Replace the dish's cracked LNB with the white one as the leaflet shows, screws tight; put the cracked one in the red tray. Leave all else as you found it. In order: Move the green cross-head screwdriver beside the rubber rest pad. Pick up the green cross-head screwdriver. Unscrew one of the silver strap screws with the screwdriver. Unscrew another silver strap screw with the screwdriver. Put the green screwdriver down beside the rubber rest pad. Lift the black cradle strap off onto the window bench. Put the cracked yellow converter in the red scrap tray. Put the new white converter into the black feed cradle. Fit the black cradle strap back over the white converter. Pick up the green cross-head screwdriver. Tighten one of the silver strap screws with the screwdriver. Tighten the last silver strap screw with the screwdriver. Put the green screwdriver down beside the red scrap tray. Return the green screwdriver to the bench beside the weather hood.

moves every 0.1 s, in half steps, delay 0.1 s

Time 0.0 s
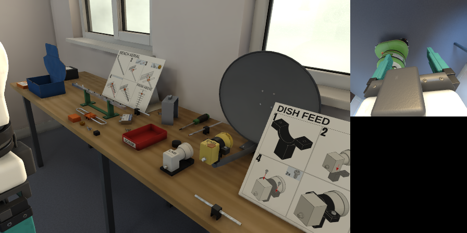C524 R452574312500600500580500439094e388548264

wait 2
R502500501500502500500
R505502503501504498500
R507506504503506497500
R508508508505510497500e498524511
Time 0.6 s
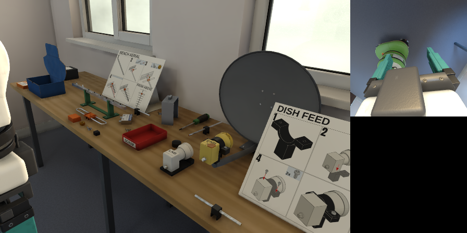C524 R453574312501600501578500438094e388548264

R513510511507512494500e499532515
R515512513507514494500e499534515
R518514514509518494500e500538518
R521516518510520491500e499542523
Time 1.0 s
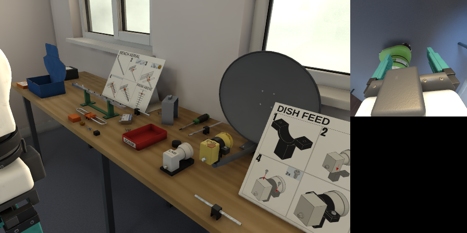C524 R455577314505600506572500431094e388554267

R523516519512522491500e498546527
R524518521515526492500e499550531
R526520523515530492500e499554537
R526522525515532492500e500556541
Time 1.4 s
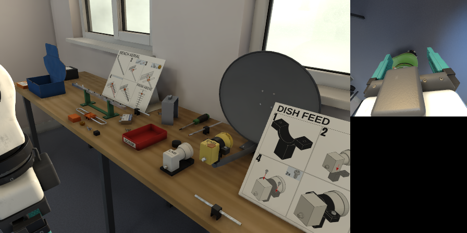C524 R460580318512598514559504419094e388564273

R527522528517532492500e499558548
R528522530519534493500e498562554
R530522530521538493500e497562558
R530524532523540494500e497562564
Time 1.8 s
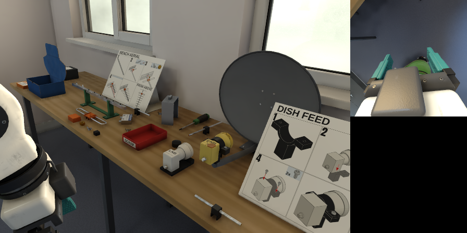C524 R466585324522595522537513408094e388576283

R529526534524542496500e496560571
R527526537524544498500e496558577
R526526539525544500500e495554583
R526526539525546500500e496552587
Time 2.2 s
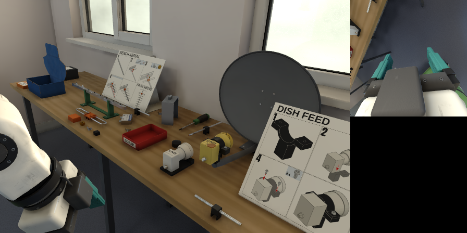C524 R473591332532590530507530405094e387589297

R524526541527546502500e494548594
R523526544528548504500e495544598
R519524545528548506500e494538602
R515524548529548508500e493532607
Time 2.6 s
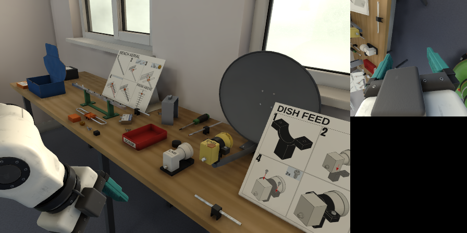C524 R478596341541584535475548416094e386599317

R514524548529548510500e493524609
R512524551529546511500e492518611
R508522552530546513500
R507520554530546513500
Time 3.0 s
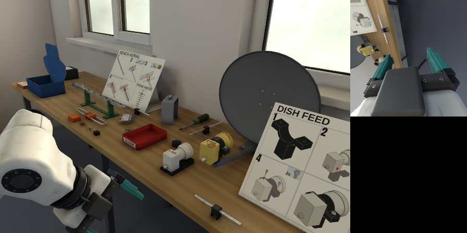C524 R480602351548579538445560442094e385605340

R503518555528546516500
R499518556527544516500
R497514556527542516500
R495512559527540518500
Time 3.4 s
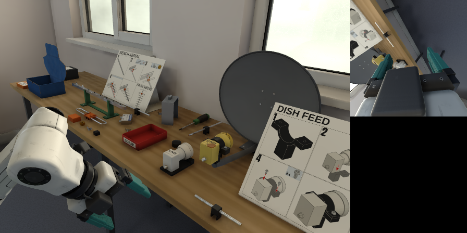C524 R481606363551577538424561478094e383604364

R493510557525540521500
R491506558525538519500e490466597
R489502558523536519500e490460595
R489502556521534520500e490458587
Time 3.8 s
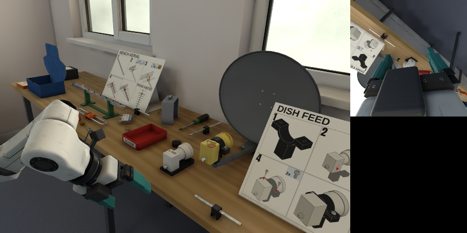C524 R479607375551577538415551512094e381598385

R488498554521532520500e490456580
R486496553519530518500e491454576
R485494549517528519500e492452570
R485492549517526519500e492452562
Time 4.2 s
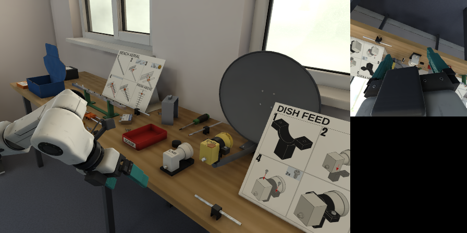C524 R477607387549578538415535539094e379589402

R486490544516524517500e493452555
R485488543514522517500e494454551
R486488538512520516500e495454547
R488488534511518514500e495456540
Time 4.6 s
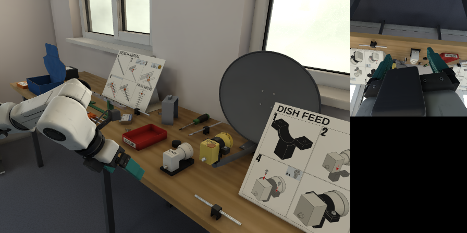C524 R474605396546580539420518557094e377579415

R487488532511516512500e494460534
R488488528509514512500e495464530
R491488525507512511500e498468525
R493490520506510509500e499472521
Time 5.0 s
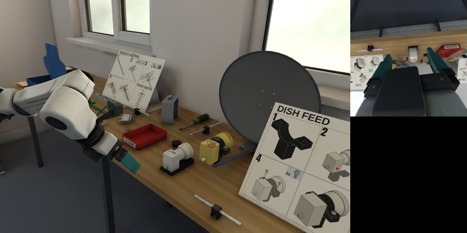C524 R471603403543581540426507567094e376570423

R494492516506508507500e498476517
R495494512503506505500
R496494509503504503500
R497496505
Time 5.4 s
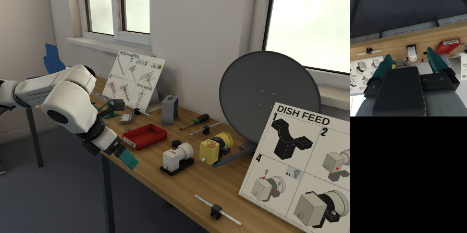C524 R470601406541582540429501571094e375565426

R499498502500502502500
hold
hold
hold
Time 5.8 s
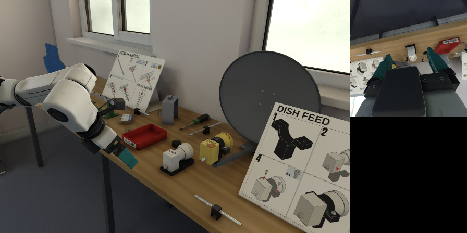C524 R470601407541582540430500572094e375564427

hold
B503501500
B508503500
B512505500
B516506500
B520507500
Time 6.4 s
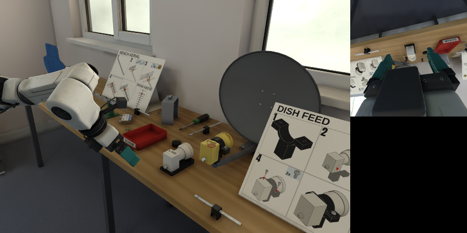C524 R471601410541582540430500572094e376564430

B524509500
B527510500
B530511500
B533512500
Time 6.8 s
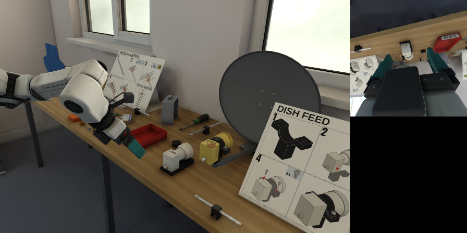C524 R474601421541582540430500572094e380564441

B536513500
B538514500
B539515500
B540515500
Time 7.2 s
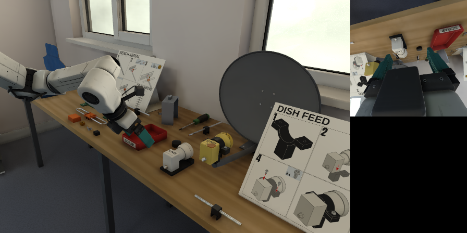C524 R479601437541582540430500572094e385564457

B541515500
B542515500
B541515500
B540515500
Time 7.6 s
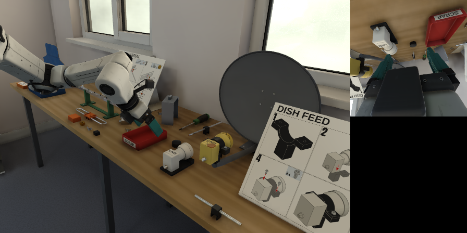C524 R485601455541582540430500572094e390564475

B538515501
B536514501
B535512500
B532511500
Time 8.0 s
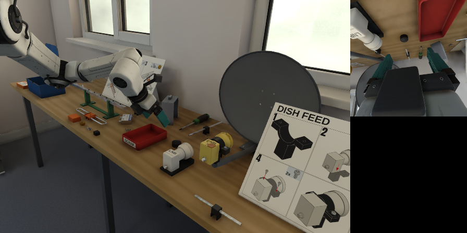C524 R490601473541582540430500571094e395564493

B529511500
B525510500
B522508500
B518506500
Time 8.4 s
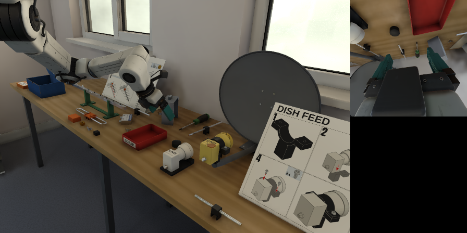C524 R494601486541582540430500572094e400564506

B513505500
B509504500
B505502500
hold
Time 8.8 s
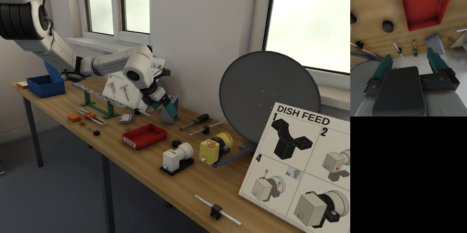C524 R496601493541582540430500572094e402564513

hold
hold
R521500526497500503462
R544500555493500506500
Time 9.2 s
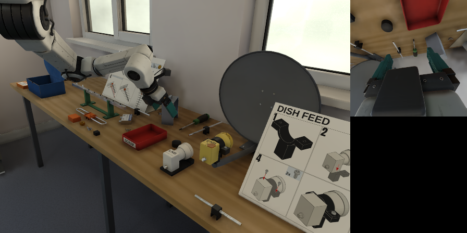C524 R496601493541582540430500572094e402564513

R565500581492500508500
R574500595490500511500
R581500606490500511500
R583502606488498509500
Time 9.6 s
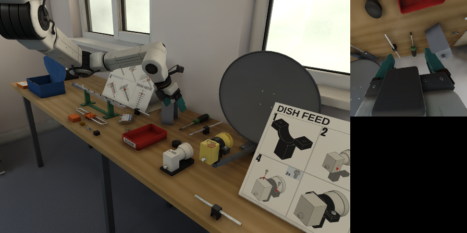C524 R508601509535587535430499571078e410558516

R574504593490498509500
R559510576492500508500
R541512552493500506500
R524512531495500503500
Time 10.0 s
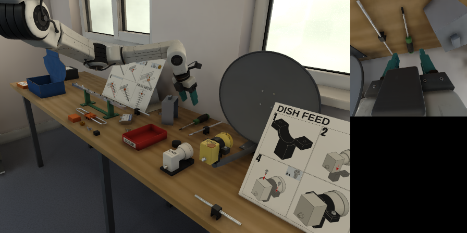C524 R524603528528592528429500571056e425551517

R510508514
hold
R500500500
hold
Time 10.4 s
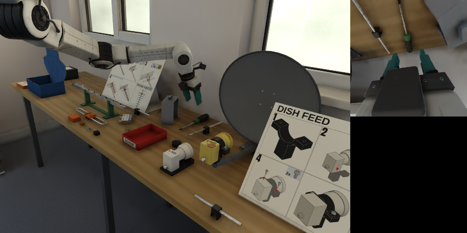C524 R527605532526593526429500571056e429550516

R502504501
R511528510
R523558519
R534582529
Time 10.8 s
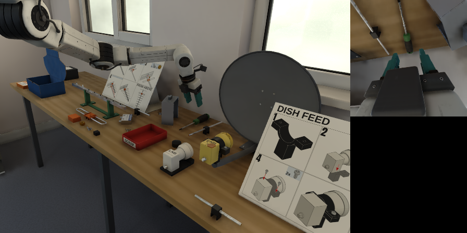C524 R529609534526593526429500571056e430551515

R537592532
R532588529
R524572523
R516546515
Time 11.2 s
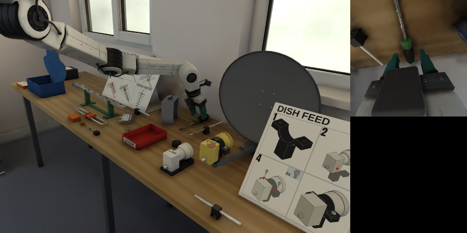C524 R536627540526593526429500571056e440555509

R508524508501500498460
R505508503502500500460
R502502500502500500460
hold
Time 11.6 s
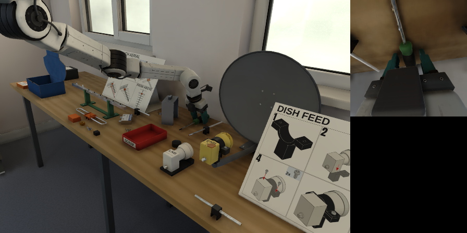C524 R537632542526593526430500571053e444556506

R498500500500500500460
R500500500500500500461
hold
hold
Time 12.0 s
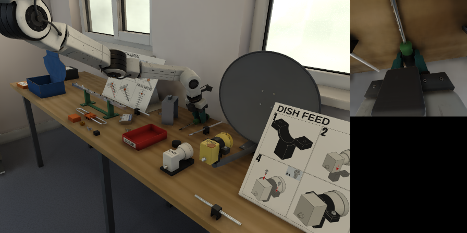C524 R537632542526593527429500571033e444556506

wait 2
R491468490
R478436478
R468408469498498500500
R461398458496492501500
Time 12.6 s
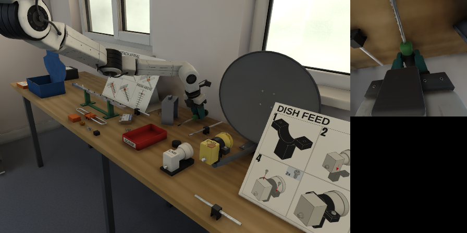C524 R535626540527592527429500571033e439556509

R455406449489476498500
R451424442481456498500
R452450435471430499500e486504503
R454470429465408498500
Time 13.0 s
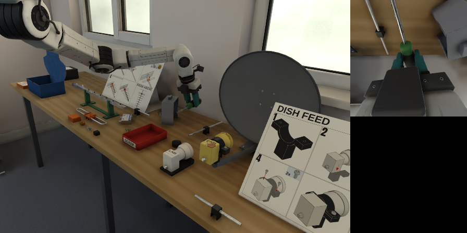C524 R525606528523594524415507552033e429554514

R456484426463394501500
R458490426464388504500
R460494427469386507500
R460498429472384513500
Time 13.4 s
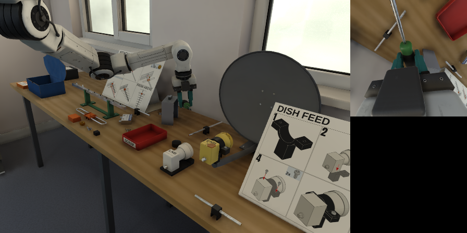C524 R516603513509599510404511475033e429560510

R465504432477384516500
R468508434482386521500e517532467
R471510439487392524500e512508489
R474510444490398525500e505490505
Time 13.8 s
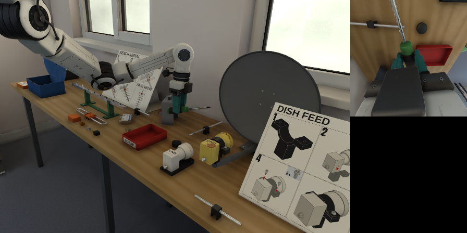C524 R509604498494600496454494411033e432569503

R475508446494400526500e504486509
R475508446497400530500e504488507
R475510448498404533500e505492505
R478508452500410533500e504494501
